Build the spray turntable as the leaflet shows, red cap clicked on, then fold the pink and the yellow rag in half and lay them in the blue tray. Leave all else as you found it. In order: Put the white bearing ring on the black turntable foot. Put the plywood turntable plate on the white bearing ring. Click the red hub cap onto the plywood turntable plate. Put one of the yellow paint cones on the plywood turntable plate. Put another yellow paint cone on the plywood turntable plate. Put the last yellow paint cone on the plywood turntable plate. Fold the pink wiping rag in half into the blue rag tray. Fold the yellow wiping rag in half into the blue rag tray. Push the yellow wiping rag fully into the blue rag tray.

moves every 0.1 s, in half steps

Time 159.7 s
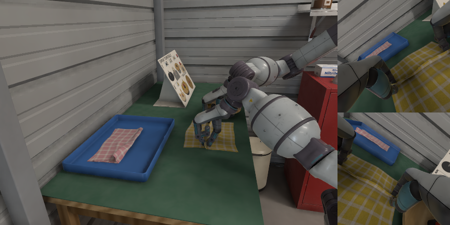C523 R545611497499600500404499528000t522547652i525568654m509556579e662565563 L530611446500600501596501472000t522453652i525432654m509444579e612591343

R500490500 L500490500
R499478502 L500478500
R501470503 L498472499
R502474501 L499474497t500492498
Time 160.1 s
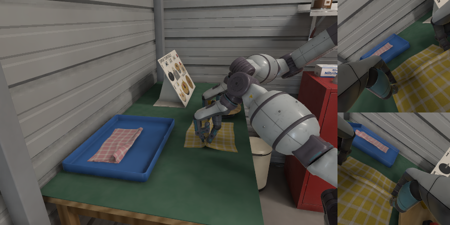C523 R545606498499600500404499528000t522547652i525568653m509556579e661564563 L530606446500600501596501472000t522453652i525433654m509444579e611590343

R501480503 L501480498i501507498
R501486503 L499486497
L499494497i501508497
R500498500 Lt500491497
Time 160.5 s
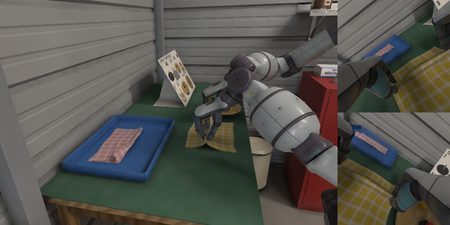C523 R545604498499600500404499528000t522547652i525568653m509556579e661563564 L530604446500600501596501472000t522453653i525433654m509444579e610590344

Li501508497
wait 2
R498484499 L500484500
R495464497502498501500 L498464499499500502500
R490436497501496503500e479478509 L496434495500498504500
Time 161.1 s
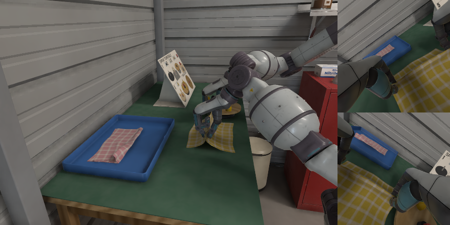C523 R545600498499600500404499528000t522547652i525568653m509556579e659562564 L530600446499600501596501472000t522453653i525432654m509444579e608589344

R489416496501496503500e470472509 L494416494
R481406492501496503500e461470504 L489406492501496503500
R472410485501496503500e450474495 L480410487501496503500
R455424473501498503500 L462424474499496502500
